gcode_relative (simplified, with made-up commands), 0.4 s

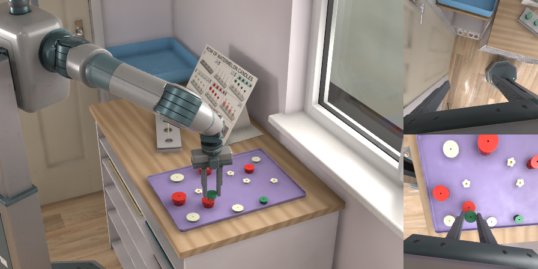R 330 -556 68, 0 1 -100, 80 -59 0, 35. L 383 545 436, 0 0 -100, 0 -100 0, 128. Base. Camera -868 -1659 1238, 63 60 -50, 69 -73 -1

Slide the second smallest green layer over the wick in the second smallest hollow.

T1 G91 G1 X43.1 Y82.3 Z16.5 A-0.2 B0.0 C-1.2 S29.3
T2 G91 G1 X0.9 Y0.3 Z-0.4
